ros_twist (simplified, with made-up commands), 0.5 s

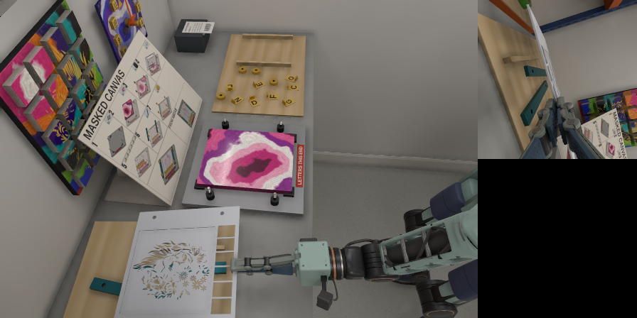R 684 257 87, 99 8 -10, 10 1 99, 3. Base. Camera 612 524 799, 12 -61 -78, -99 -11 -6

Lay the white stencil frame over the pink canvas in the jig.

twist: {linear: {x: -0.134, y: -0.153, z: 0.005}, angular: {x: 0.00, y: -0.01, z: -0.02}}
gripper: {position: 0.000}
cmd_vel: {linear: {x: 0.000, y: 0.000}, angular: {z: 0.000}}
